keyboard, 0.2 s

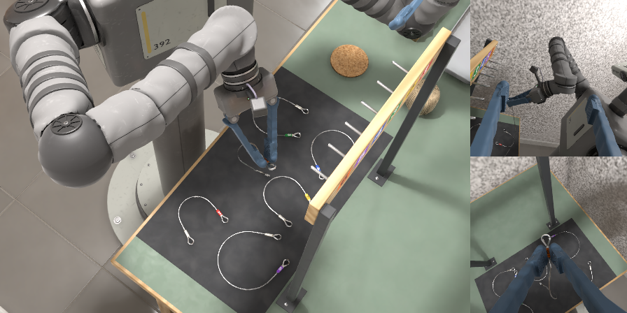R 78 1105 516, 27 83 -49, -88 0 -48, 4. L 244 862 709, -80 7 -60, -58 -37 73, 124. Camera 1470, 2 91 42, 100 -2 0

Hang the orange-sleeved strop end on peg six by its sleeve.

R> d6 r31 s13 k5 q5 l4 x4
